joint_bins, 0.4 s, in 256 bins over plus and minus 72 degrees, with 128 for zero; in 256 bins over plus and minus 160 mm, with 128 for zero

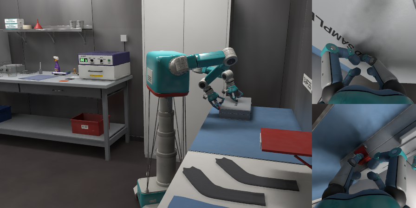R joints 99 29 -123 130 -134 77 -23, 363 -169 62, 52 -20 -83, 77 -31 56, 16, tips 0 -10 128, 19 0 91, 0 19 91, -19 0 91. L joints 78 4 -71 57 -119 68 -140, 538 -90 81, 31 -18 -93, -81 46 -36, 0, tips 0 -6 120, 20 0 91, 0 -20 91, -19 0 91. Torso joints 503. Base. Camera -548 -2102 628, 21 95 -25, 98 -22 -1

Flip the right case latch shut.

129 130 128 128 128 127 126 13 128 131 126 128 128 128 128 128 128 128 128 128 128 128 128 127 128 128 128 82 128 128 128 128 128 128 128 128 128 128 128 128 128 128 128 128
